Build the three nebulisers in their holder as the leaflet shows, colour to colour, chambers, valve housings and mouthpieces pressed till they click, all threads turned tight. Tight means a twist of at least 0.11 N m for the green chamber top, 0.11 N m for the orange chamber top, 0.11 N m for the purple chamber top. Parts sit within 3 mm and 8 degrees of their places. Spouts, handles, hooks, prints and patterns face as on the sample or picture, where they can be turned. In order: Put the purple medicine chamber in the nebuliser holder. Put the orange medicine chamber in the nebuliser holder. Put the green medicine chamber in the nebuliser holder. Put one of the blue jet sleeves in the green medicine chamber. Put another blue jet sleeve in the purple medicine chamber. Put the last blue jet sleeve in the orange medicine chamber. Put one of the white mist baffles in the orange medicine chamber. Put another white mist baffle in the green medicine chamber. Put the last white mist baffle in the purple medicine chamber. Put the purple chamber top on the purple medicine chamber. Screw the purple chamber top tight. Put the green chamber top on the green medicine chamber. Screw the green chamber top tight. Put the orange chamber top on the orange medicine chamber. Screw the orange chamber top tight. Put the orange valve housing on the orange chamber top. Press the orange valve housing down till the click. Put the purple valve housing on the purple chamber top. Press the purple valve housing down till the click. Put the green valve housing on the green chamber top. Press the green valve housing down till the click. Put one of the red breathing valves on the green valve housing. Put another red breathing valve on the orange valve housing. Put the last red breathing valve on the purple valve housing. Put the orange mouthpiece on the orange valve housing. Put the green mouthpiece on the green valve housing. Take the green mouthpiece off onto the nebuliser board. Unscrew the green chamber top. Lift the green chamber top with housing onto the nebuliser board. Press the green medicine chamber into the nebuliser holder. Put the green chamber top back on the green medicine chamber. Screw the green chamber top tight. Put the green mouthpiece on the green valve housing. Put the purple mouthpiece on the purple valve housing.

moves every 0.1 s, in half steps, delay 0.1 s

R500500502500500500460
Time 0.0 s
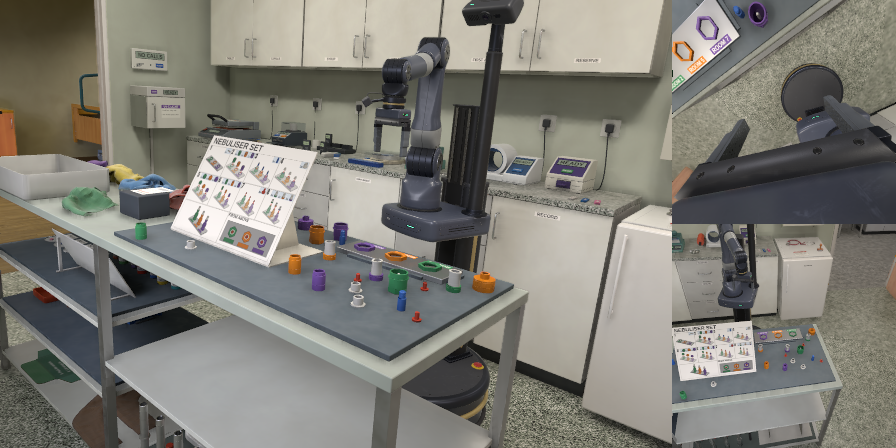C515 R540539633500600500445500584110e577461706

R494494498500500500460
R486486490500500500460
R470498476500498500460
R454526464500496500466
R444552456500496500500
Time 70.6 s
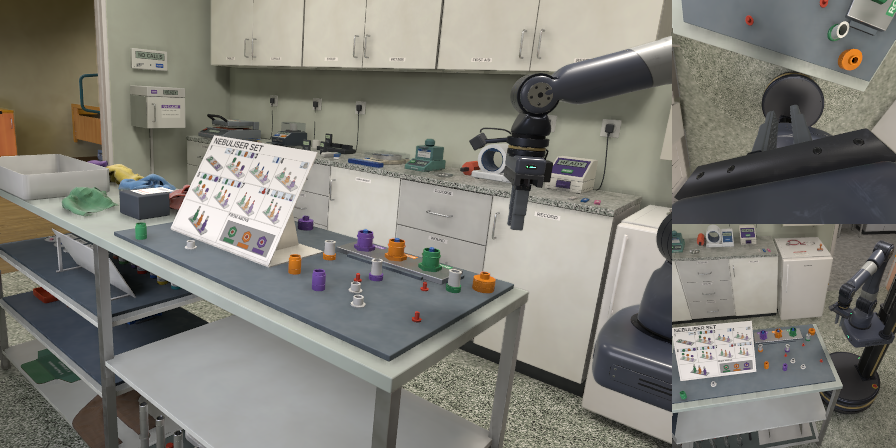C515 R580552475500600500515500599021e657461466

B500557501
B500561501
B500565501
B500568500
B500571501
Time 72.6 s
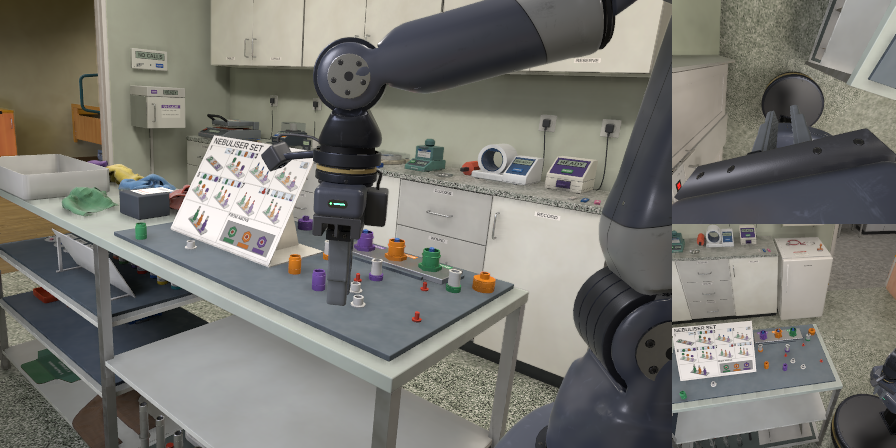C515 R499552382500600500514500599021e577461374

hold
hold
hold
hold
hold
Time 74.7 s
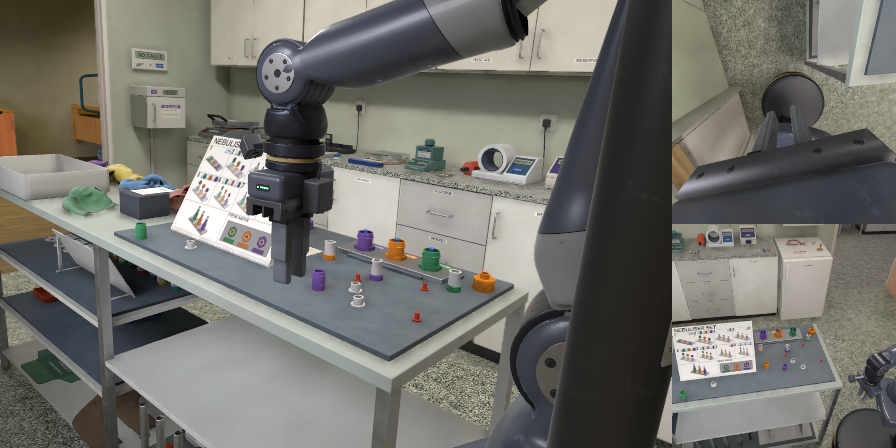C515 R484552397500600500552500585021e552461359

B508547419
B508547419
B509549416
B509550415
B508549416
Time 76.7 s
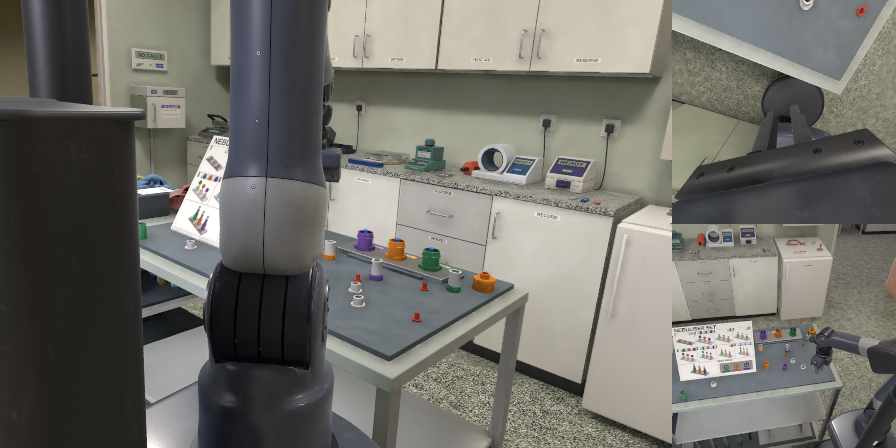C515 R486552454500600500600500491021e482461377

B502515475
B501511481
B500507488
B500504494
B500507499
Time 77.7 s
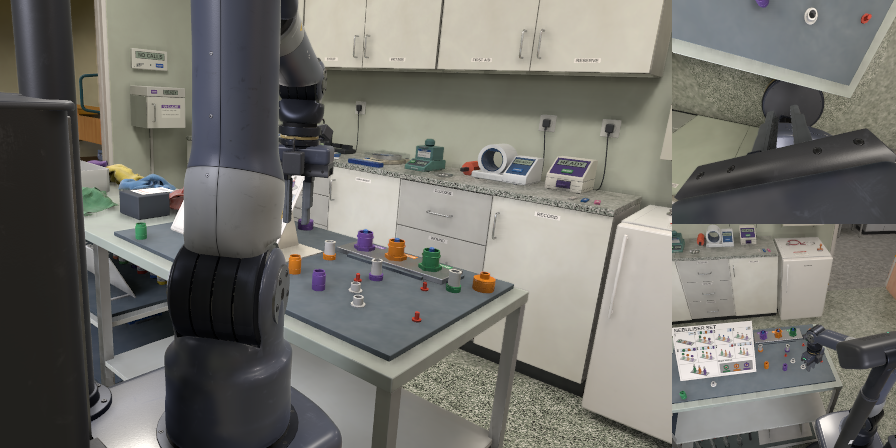C515 R480552466500600500598500482021e468461389

B496557500
B497551500
B497541500
B498529500
B499514500
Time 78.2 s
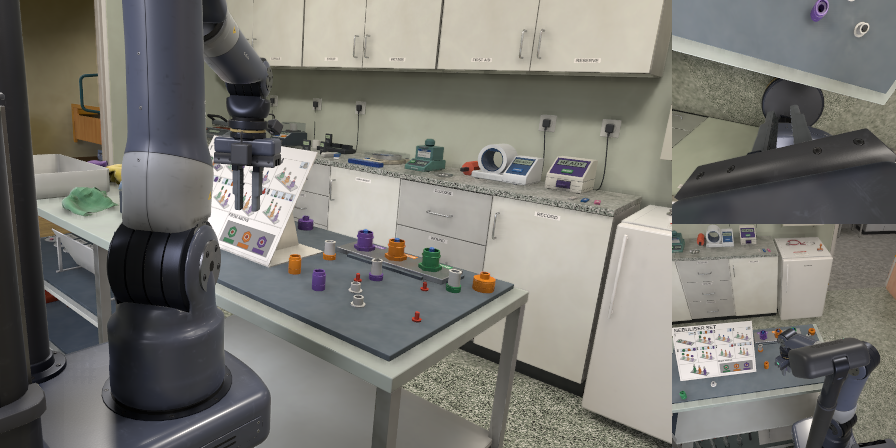C515 R458552483500600500598500482021e445461407

hold
hold
hold
hold
hold
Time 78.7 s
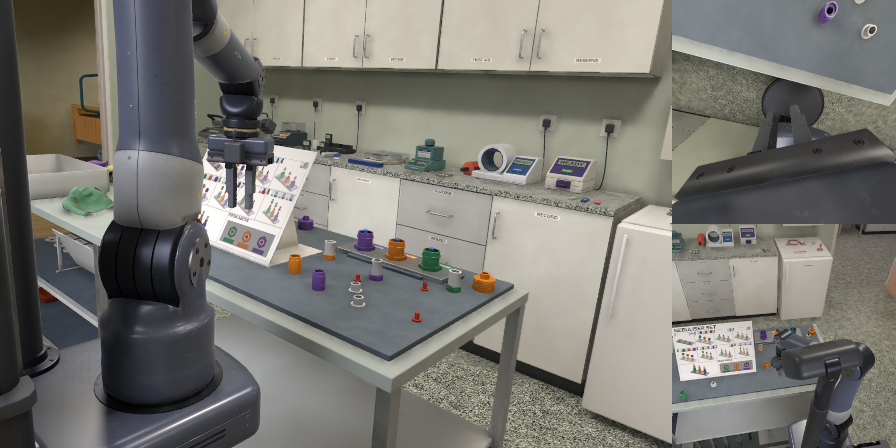C515 R454552486500600500598500482021e443461410

hold
R494490510500500500515
R486482524
R474492550
R460506574
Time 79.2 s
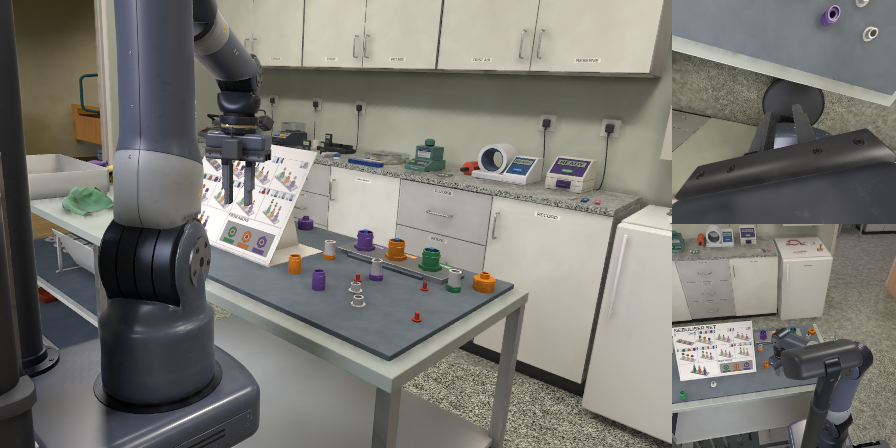C515 R453551488500600500598500482027e443461411

R453522586
R451528590
R451532592
R451534592502502502500
R449538592
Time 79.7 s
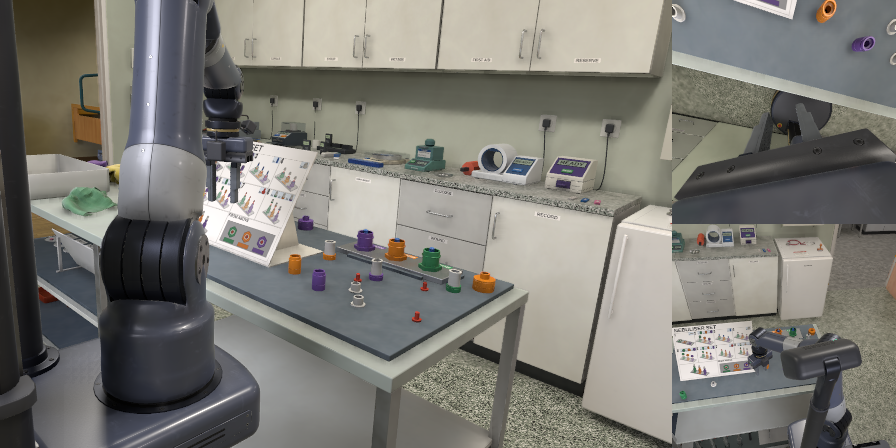C515 R440556512500600499598499482036e442465434

R451538590
R453536588
R453536588
R451538590502502500500
R451540590
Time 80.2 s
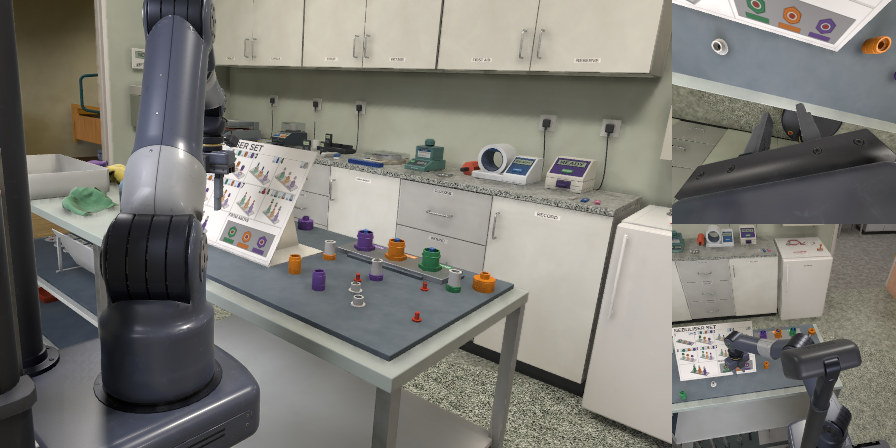C515 R426566536500600500598500481036e436477458

R453540588
R453540588
R453540584
R458540576
R470536556
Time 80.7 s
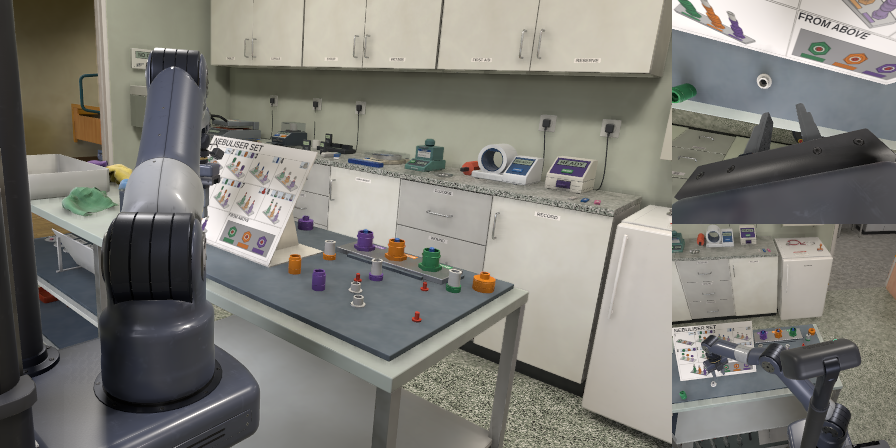C515 R413577561500600500598500480036e429499480

R484526530
R494514512
hold
hold
hold
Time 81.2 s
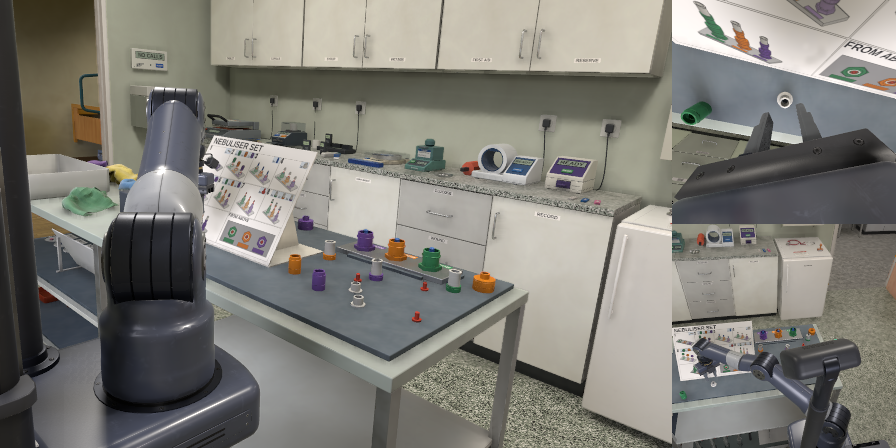C515 R408583569500600500598500480036e426512487

hold
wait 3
R500512496
R500526496
R500536496500502502500
R502540496
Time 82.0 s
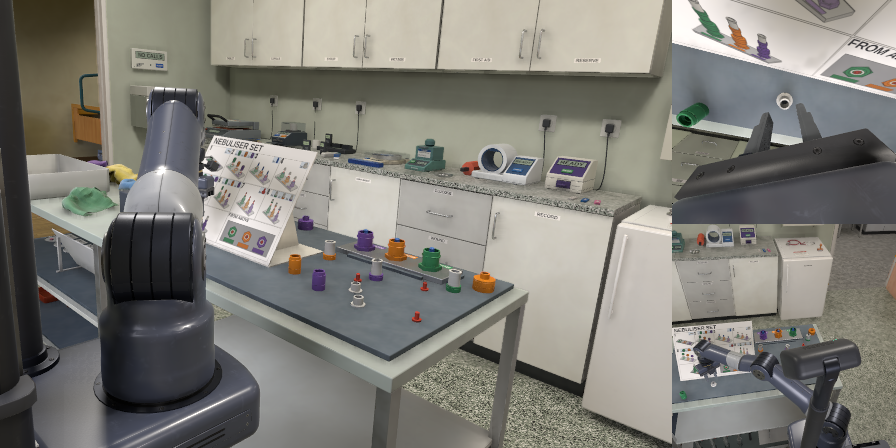C515 R408585569500600500598500480036e426512487

R502540496500500500500
R500536496
R500524496
R500514496
R500506498
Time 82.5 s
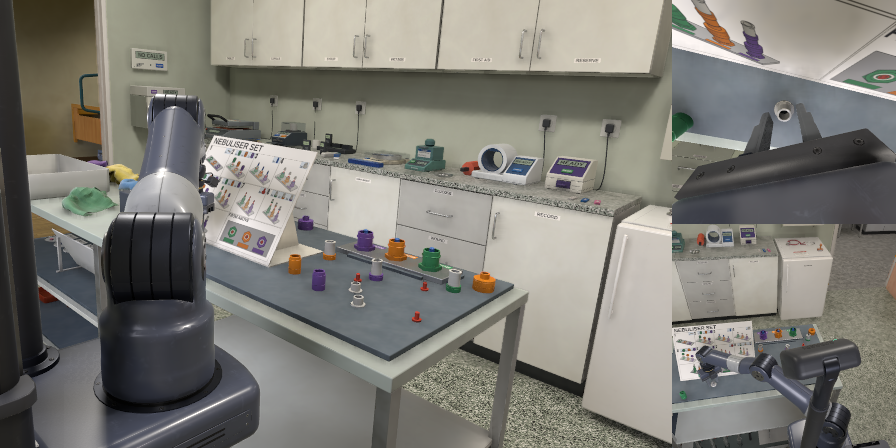C515 R408596569499600500598501480036e426515489

hold
hold
R502496498500500500474
hold
hold
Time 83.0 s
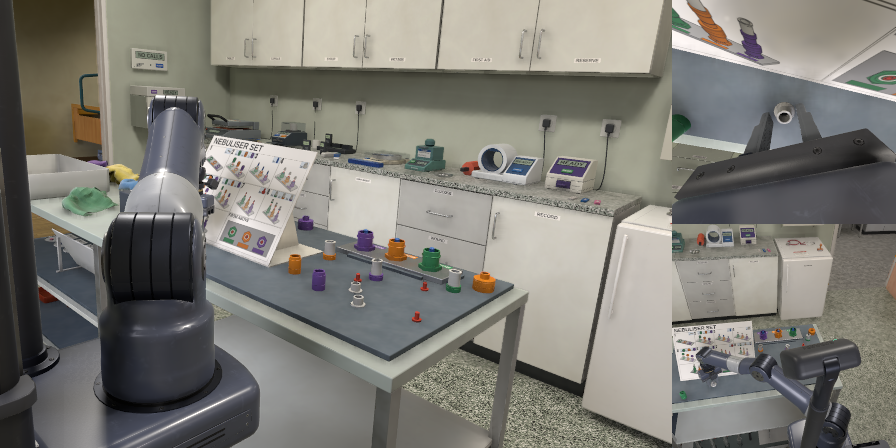C515 R408597569499600500598501480036e426515489

hold
hold
hold
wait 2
R500486496
R500472494
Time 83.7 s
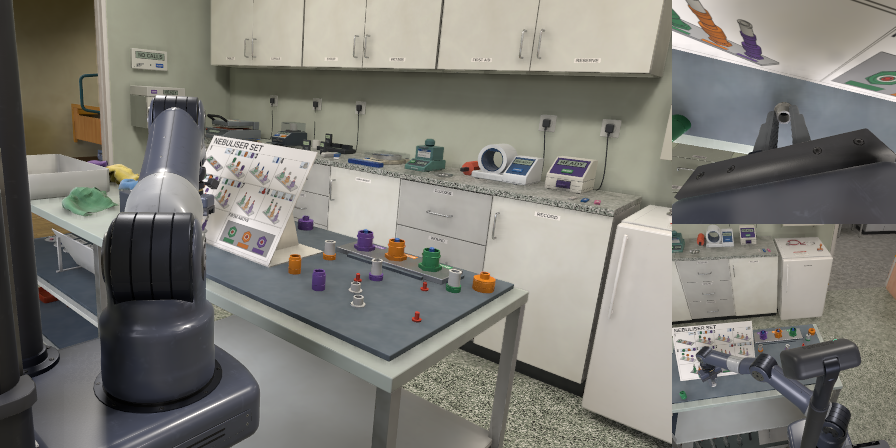C515 R408597569499600500598501480019e426515489

R502466478
R506468456
R510464430
R511456414
R513450406
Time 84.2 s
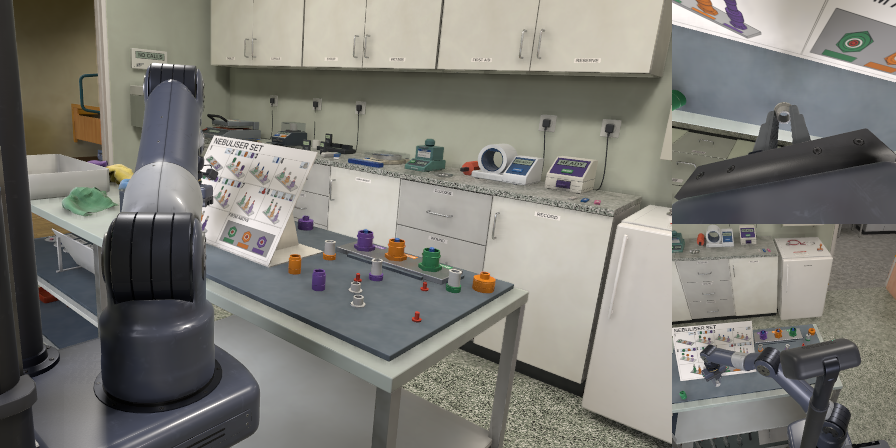C515 R410588558499600500598501480019e427502482

R513450404
R513450402
R513452404
R513450404
R513450406
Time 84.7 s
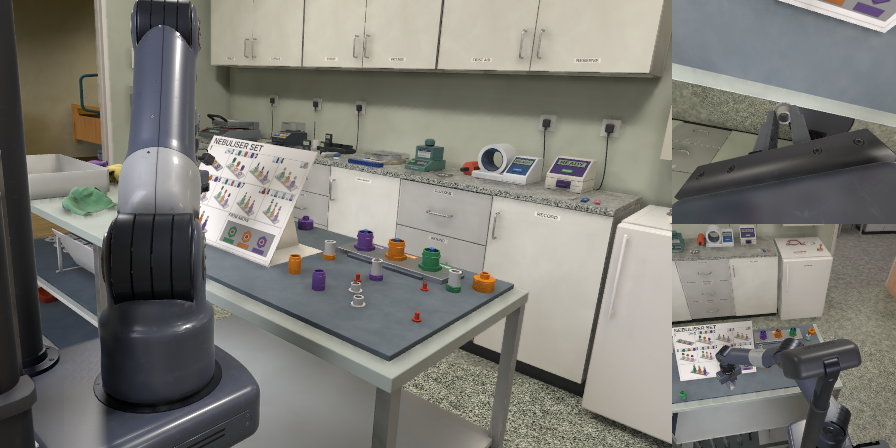C515 R413575532499600501598501480019e430479461

R513452406
R513452406
R513450402
R513452406
R511454410
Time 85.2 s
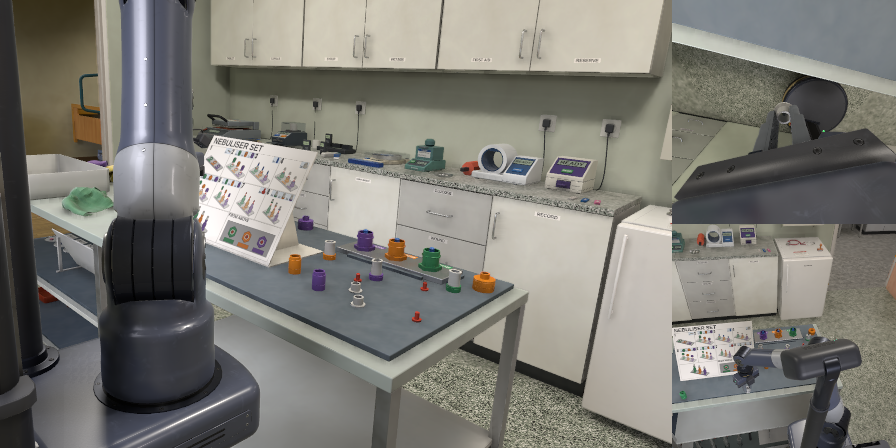C515 R417563509499600501598501480019e435466436

R511456416
R510468436
R508480458
R504490480
hold
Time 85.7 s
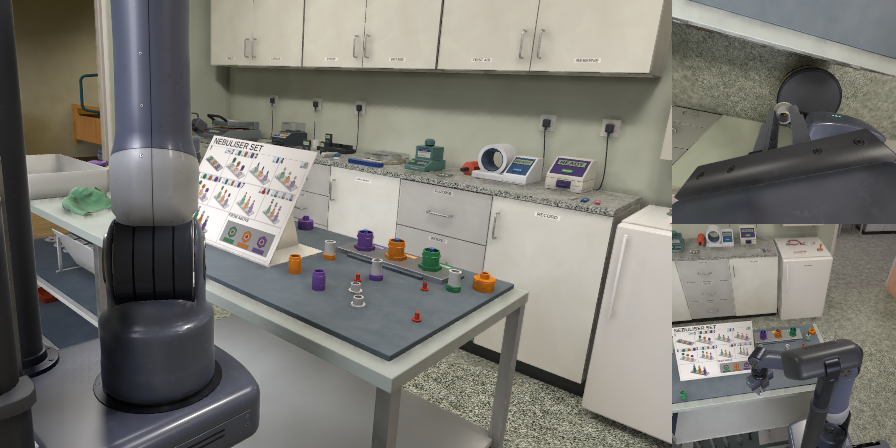C515 R419554490499600500598501480019e440461416

hold
hold
hold
hold
B500496500
B500486501
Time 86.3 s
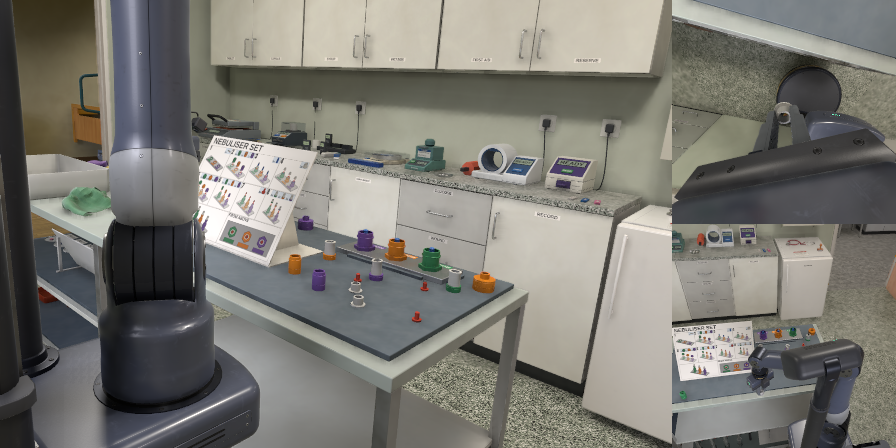C515 R419554489500600500598500480019e440461415

B500471502
B500457503
B500448504
B501443504
B501442504
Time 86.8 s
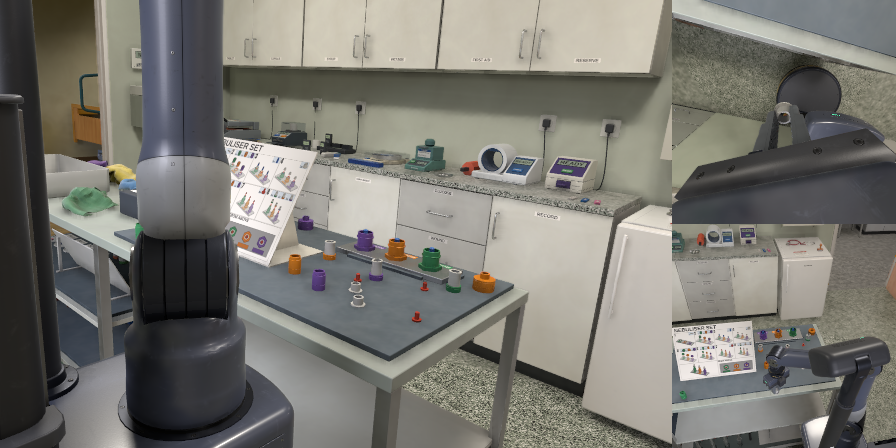C515 R434554475499600500598501481019e453461403

B500446504
B500454504
B500465503
B500479501
B500493501
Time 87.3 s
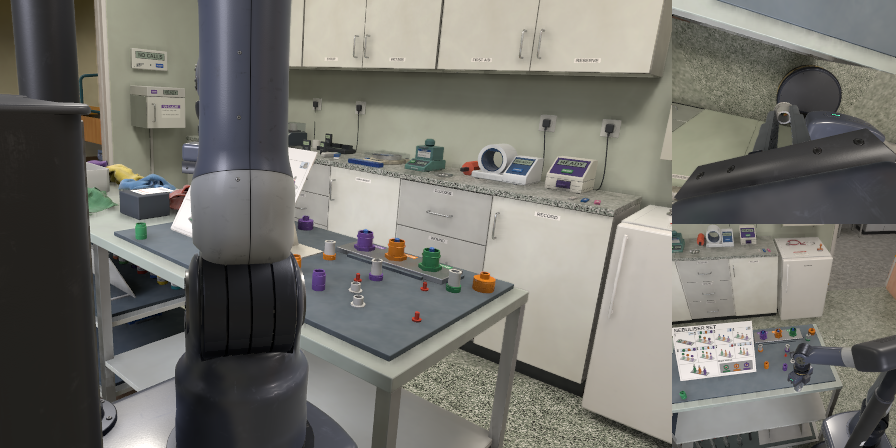C515 R451554458499600500598501482019e472461386

B500497505
B500494511
B500489518
B500485525
B500481532
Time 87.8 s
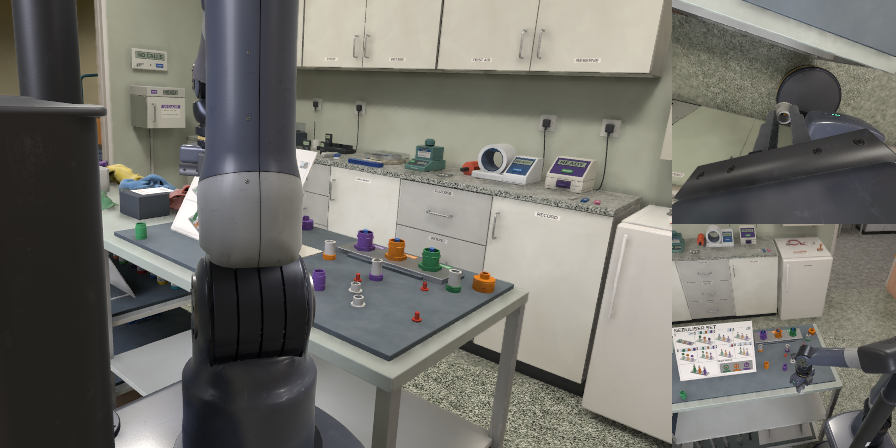C515 R450554456500600500599500486019e475461383

B500478537
B500474543
B501471549
B501468555
B501465560
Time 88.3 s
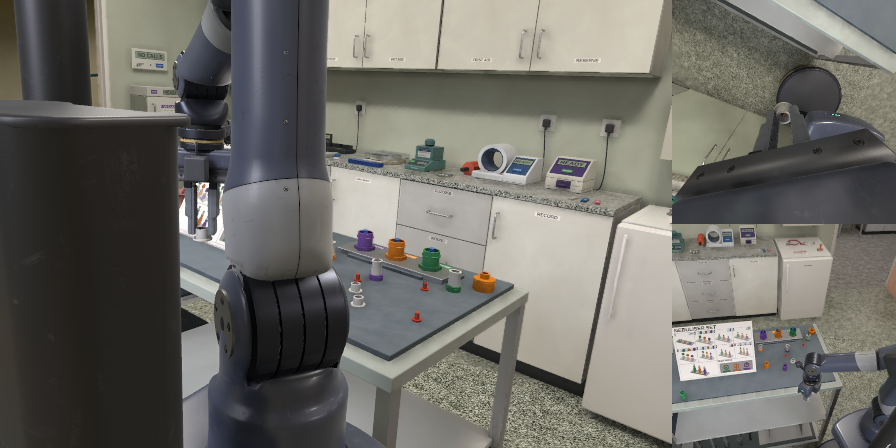C515 R447554445500600500600500500019e482461376

B501462565
B501459569
B502457573
B502456575
B502454579
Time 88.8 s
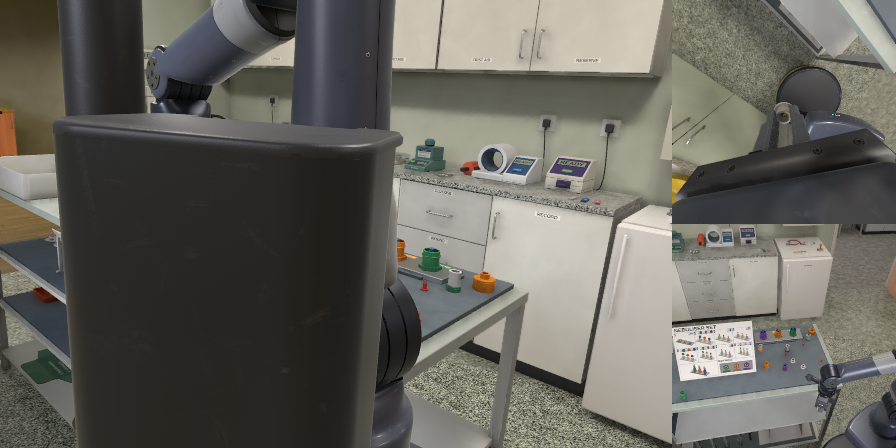C515 R445554423500600500596500527019e496461367

B502452582
B502451583
B503451584
B503450585
B503450585
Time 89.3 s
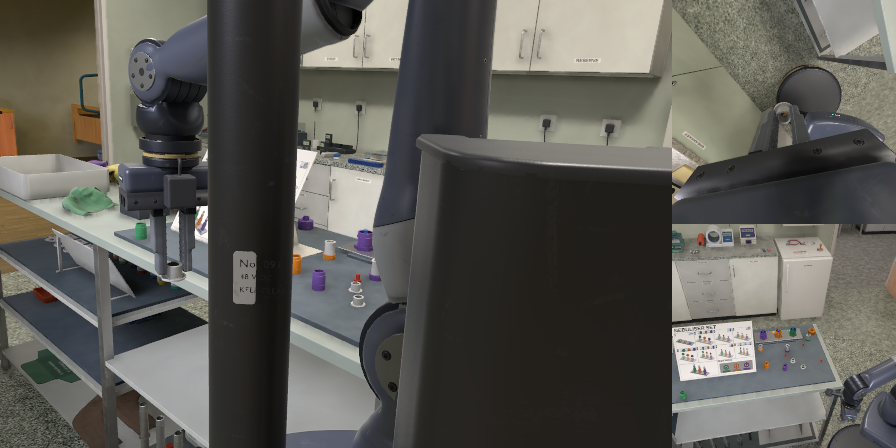C515 R450554399500600500583500556019e515461362

B502451584
B502451584
B502452583
B502453581
B502454578
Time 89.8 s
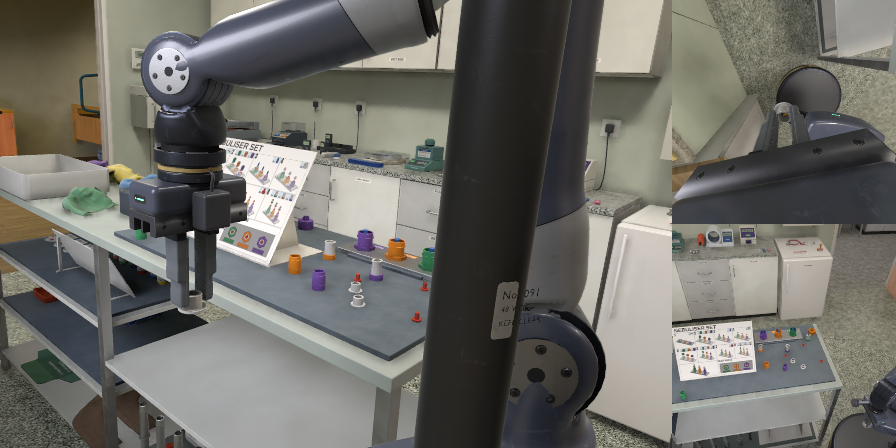C515 R461554379500600500564500577019e536461362

B502456573
B502458572
B501461567
B501463563
B501466557
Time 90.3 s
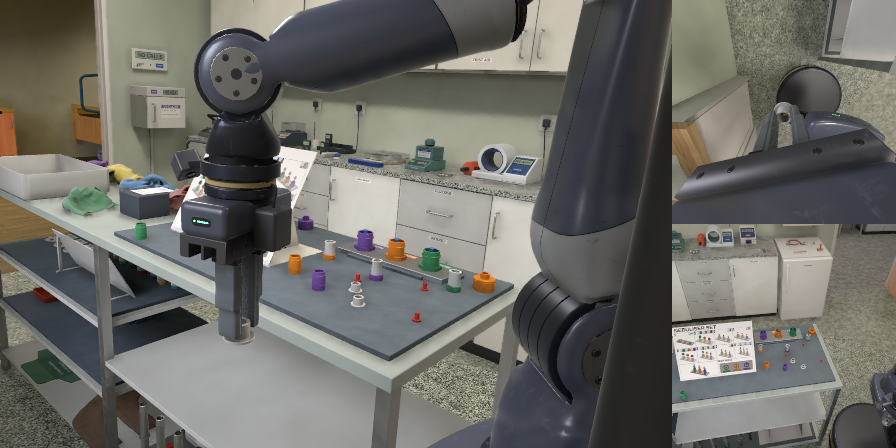C515 R478554362500600500538500592019e553461368

B501470552
B500473547
B500475542
B500479534
B500483529
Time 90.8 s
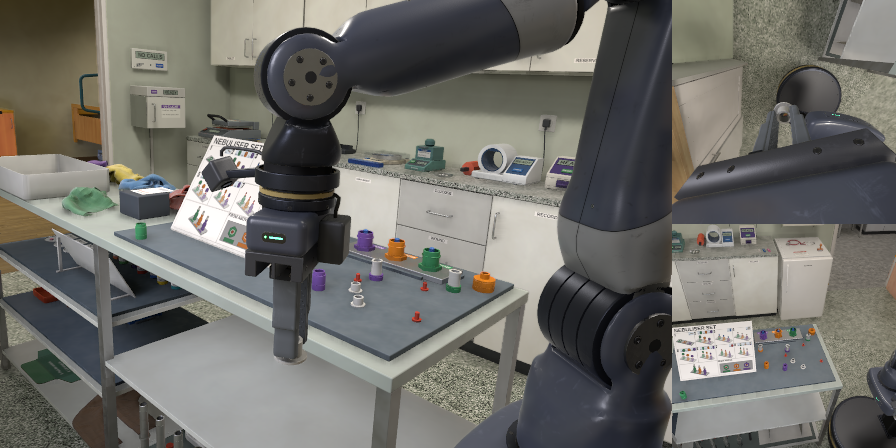C515 R490554355500600500521500598019e564461375

B500488522
B500491516
B500495509
B500497503
B500494500
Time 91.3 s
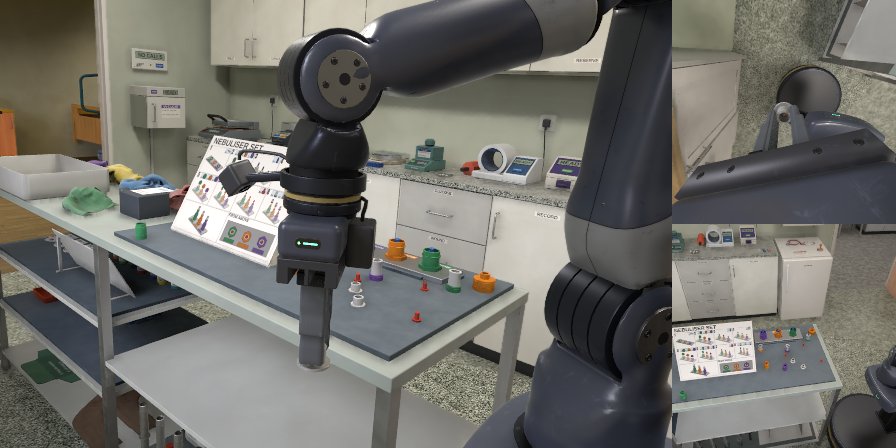C515 R495554353500600499515501599019e568461378

B500487499
B500478499
B500470500
B500463500
B500456499
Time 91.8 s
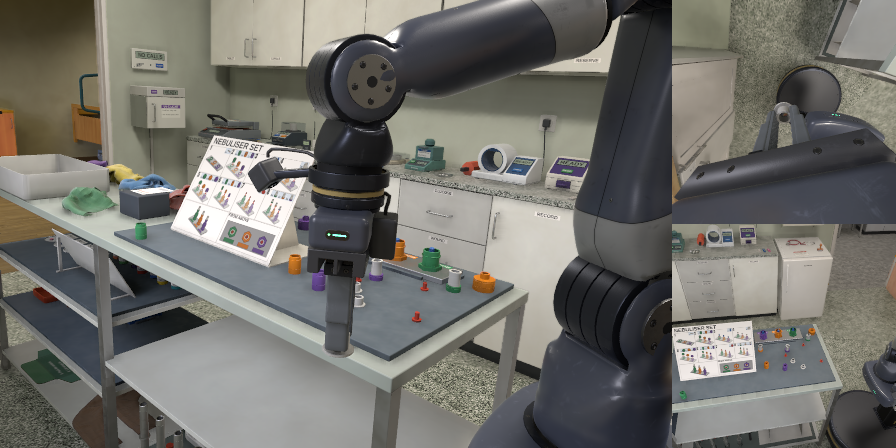C515 R501554362500600500515500599019e573461385

B500451499
B500446500
B500440499
B500435499
B500433499
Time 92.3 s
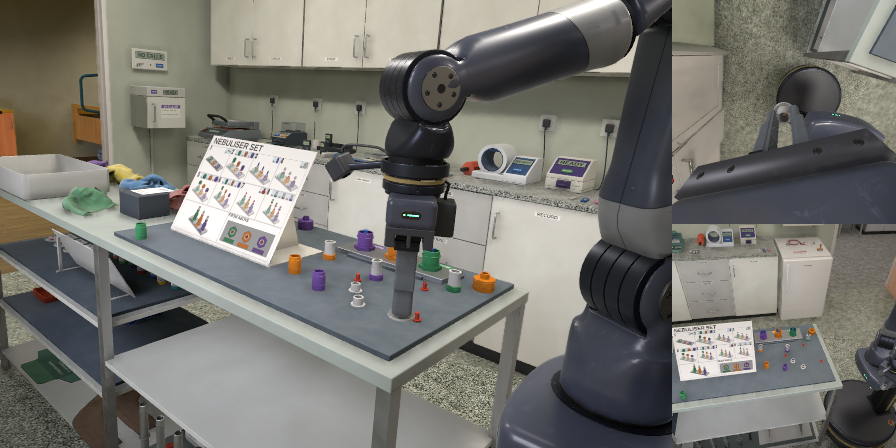C515 R520554385500600500515500599019e591461406

B500431499
B500430499
B500429499
B500429499
B500431499
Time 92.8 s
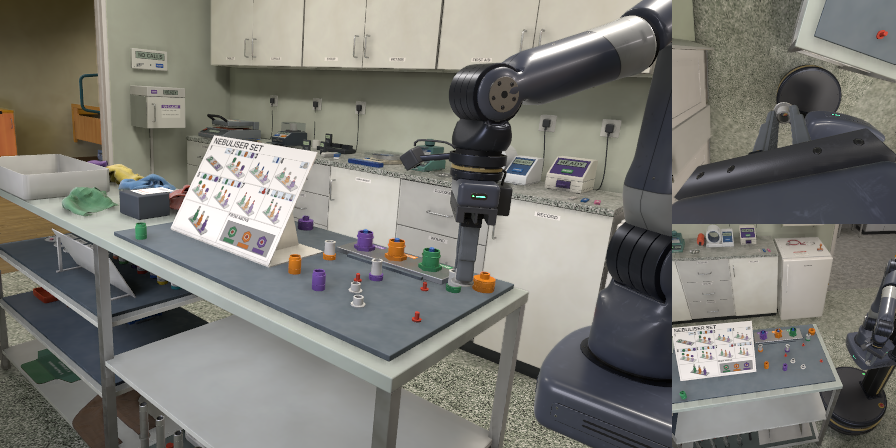C515 R544554414500600500516500599019e615461436

B500433499
B500435499
B500440499
B500446500
B500451500
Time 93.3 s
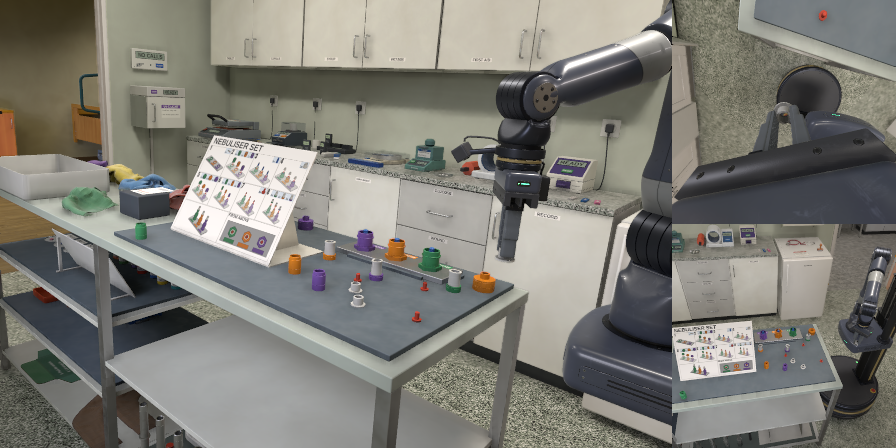C515 R567554441500600499516501599019e638461463

B500456499
B500463499
B500470500
B500478500
B500486500
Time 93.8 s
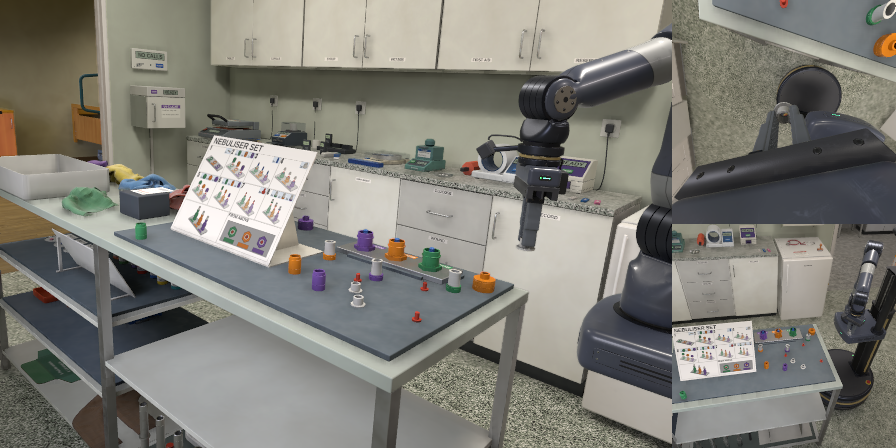C515 R580554457500600499516501599019e653461480

hold
hold
hold
hold
hold
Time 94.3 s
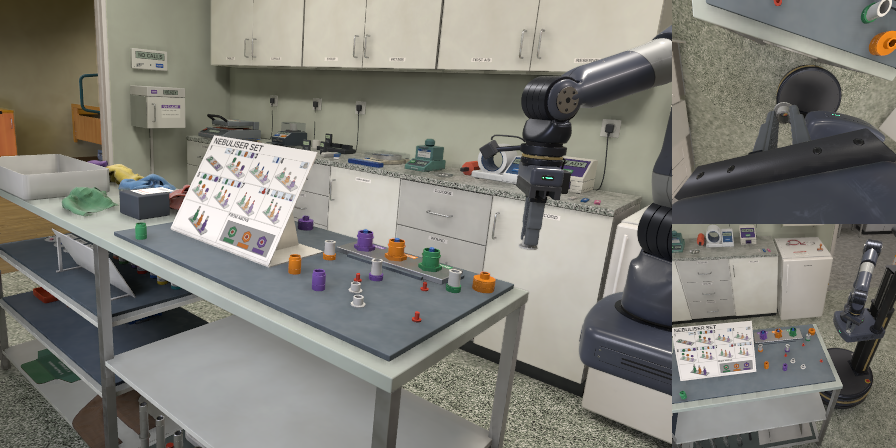C515 R581554459500600500516500599019e655461483

B500499501
B500497506
B500493512
B500488519
B500484526
B500481533
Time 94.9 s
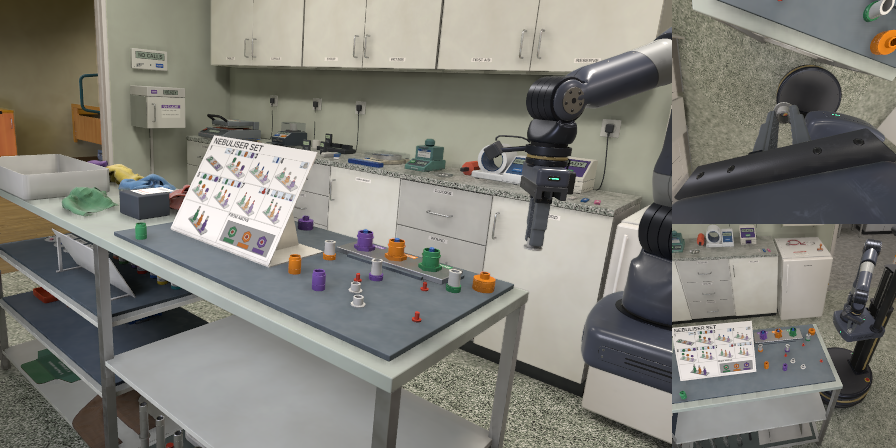C515 R584554458500600500513500599019e656461484

B500477539
B500473545
B500470552
B500467557
B500465561
